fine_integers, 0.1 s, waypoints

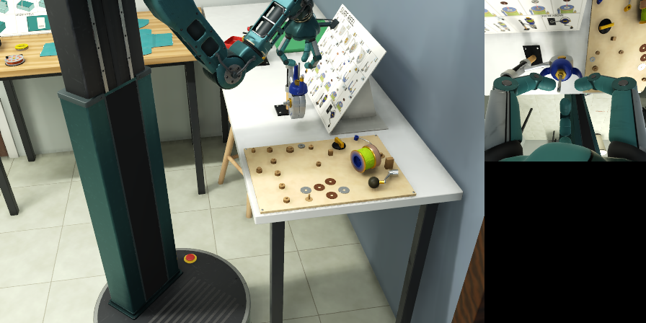R 223 437 222, 0 1 -100, 19 -98 -1, 33, tips 0 -25 136, 21 12 137, -22 13 136. Base. Camera 910 -818 883, -48 66 -57, 82 57 -3
22348,43735,22222,-31141,-3015,39,3346,0,-2512,13644,2143,1238,13658,-2184,1261,13643,0,0,0

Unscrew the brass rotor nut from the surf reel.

21367,44271,16722,-31202,-3469,6,3309,0,-2507,13645,2137,1272,13651,-2138,1288,13637,1,-1,0
